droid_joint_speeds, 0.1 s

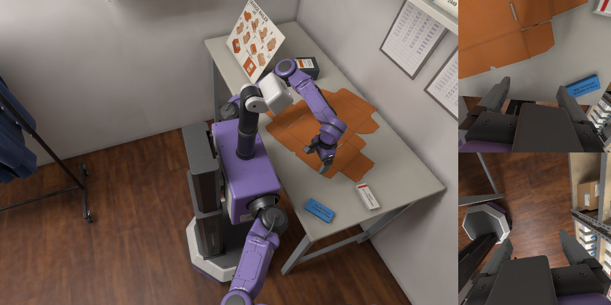R joints 81 133 119 113 -23 -138 36, 189 -594 119, 0 0 -100, 0 -100 0, 94. L joints 118 18 90 106 82 111 -128, 357 -24 117, -1 0 -100, 0 -100 0, 94. Torso joints 560. Base. Camera -160 -541 1086, 15 55 -82, 97 -25 1

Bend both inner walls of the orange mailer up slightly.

[0.00, 0.00, 0.00, 0.00, 0.00, 0.00, 0.00, 0.00, 0.00, 0.00, 0.00, 0.00, 0.00, 0.00, 0.00, 0.00, 0.000, -0.001, 0.000, 0.50]
